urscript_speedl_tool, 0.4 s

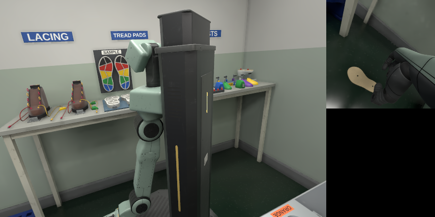R -530 1008 654, 0 100 4, -29 -3 96, 29, tips 22 23 128, 22 89 131, 8 52 89, -13 48 79. Base. Camera 1111, -2 31 95, 100 7 0

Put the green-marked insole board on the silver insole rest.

speedl(in_tool([0.003, 0.016, 0.145, 0.00, 0.00, 0.00]), a=5)
rq_move(190)
set_thumb([0.000, 0.000, 0.000])
set_index([0.000, 0.000, 0.000])
set_middle([0.000, 0.000, 0.000])
set_ring([0.000, 0.000, 0.000])
set_base([0.000, 0.000, 0.000])
